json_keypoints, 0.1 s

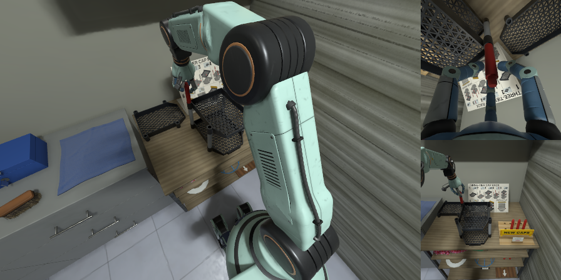R 616 60 290, 27 -8 -96, 86 47 20, 29, tips 0 -23 147, 19 12 147, -19 11 146. Base. Camera 41 182 691, 53 -22 -82, -39 -92 0
{"arm": {"points": [583.4, 69.7, 405.4, 595.3, 48.4, 285.4, 637.1, 71.4, 295.3], "thumb": [0.0, -22.8, 146.8], "index": [19.3, 11.6, 147.0], "middle": [-18.9, 10.9, 146.3]}, "base": [0.0, 0.0, 0.000]}

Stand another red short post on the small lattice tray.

{"arm": {"points": [583.5, 69.7, 426.6, 593.1, 47.0, 306.1, 639.7, 72.8, 317.2], "thumb": [0.0, -25.6, 146.8], "index": [22.2, 12.5, 147.0], "middle": [-21.7, 12.7, 147.3]}}
